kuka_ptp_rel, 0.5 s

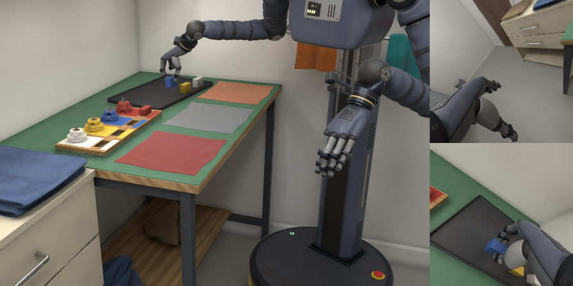R joints -48 26 52 117 22 -69 52, 179 -630 87, 0 -1 -100, 29 -96 1, 19, tips 15 29 124, 25 63 125, 7 63 125, -10 42 56, -22 42 51. L joints -3 29 -2 124 21 -81 17, 454 287 114, 0 0 -100, -100 0 0, 96, tips 15 12 123, 21 -106 124, 4 -106 125, -13 -107 122, -28 -104 102. Torso joints 776. Base. Camera 1400 845 596, -65 -66 -38, -71 70 0

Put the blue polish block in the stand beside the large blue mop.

R: PTP_REL {A1 11.58, A2 7.50, A3 -12.74, A4 3.60, A5 -6.62, A6 -12.15, A7 7.91}
R: GRIP(3.9)
R: SET_ring({ring_x -0.3, ring_y 1.2, ring_z -0.6})
L: PTP_REL {A1 -0.11, A2 0.03, A3 0.09, A4 0.09, A5 0.05, A6 0.03, A7 0.00}
